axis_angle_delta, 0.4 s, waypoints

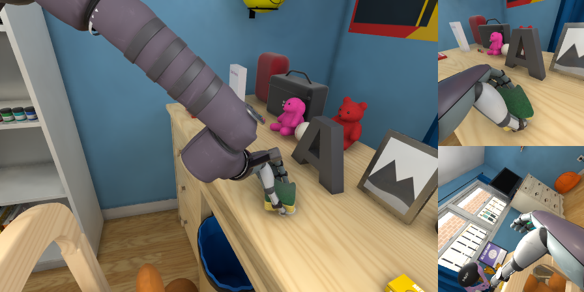R 541 28 995, 55 82 15, 83 -56 1, 114, tips 15 -24 137, 21 109 141, 4 109 141, -13 110 136, -28 111 118. L 615 662 781, 51 26 -82, 27 -95 -14, 71, tips 16 4 140, 21 -82 141, 4 -82 141, -12 -88 136, -28 -77 121. Camera 702 208 1146, -43 76 -49, 86 50 2

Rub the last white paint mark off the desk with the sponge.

right position: 0.0 0.0 0.0; rotation: 0.76 -0.61 0.24 0.1
left position: 1.4 -2.0 -0.1; rotation: -0.08 0.76 0.65 0.2; gripper: 5.6; thumb: -0.1 -0.3 0.0; index: 0.0 0.3 -0.1; middle: 0.0 0.2 -0.1; ring: 0.0 0.0 0.0; little: 0.0 -0.1 0.0
